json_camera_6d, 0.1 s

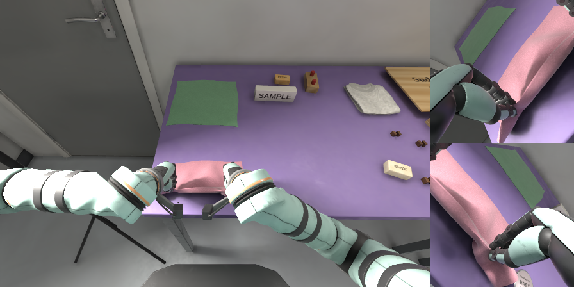R 37 112 510, 0 59 80, -13 -80 59, 0, tips 12 32 105, 18 42 105, 3 43 106. L -114 110 512, -1 59 81, -15 80 -59, 0, tips 13 -32 105, 19 -41 105, 7 -41 105. Base. Head 0 45. Camera 517, 0 -59 -81
{"right": {"position": [0.037, 0.112, 0.510], "rotation": [-0.992, 0.104, -0.074, -0.128, -0.797, 0.590], "gripper": 0.000, "thumb": [0.012, 0.032, 0.105], "index": [0.018, 0.042, 0.105], "middle": [0.003, 0.043, 0.106]}, "left": {"position": [-0.114, 0.110, 0.512], "rotation": [0.988, 0.125, -0.086, -0.152, 0.795, -0.587], "gripper": 0.000, "thumb": [0.013, -0.032, 0.105], "index": [0.019, -0.041, 0.105], "middle": [0.007, -0.041, 0.105]}, "base": [0.000, 0.000, 0.000], "head": [0.000, 0.786]}

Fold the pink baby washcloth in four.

{"right": {"position": [0.038, 0.103, 0.503], "rotation": [-0.992, 0.104, -0.074, -0.128, -0.797, 0.590], "gripper": 0.000, "thumb": [0.016, 0.061, 0.090], "index": [0.015, 0.023, 0.096], "middle": [0.004, 0.033, 0.100]}, "left": {"position": [-0.115, 0.101, 0.504], "rotation": [0.988, 0.126, -0.086, -0.152, 0.796, -0.586], "gripper": 0.000, "thumb": [0.017, -0.061, 0.091], "index": [0.015, -0.021, 0.094], "middle": [0.004, -0.032, 0.100]}, "base": [0.000, 0.000, 0.000], "head": [0.001, 0.785]}
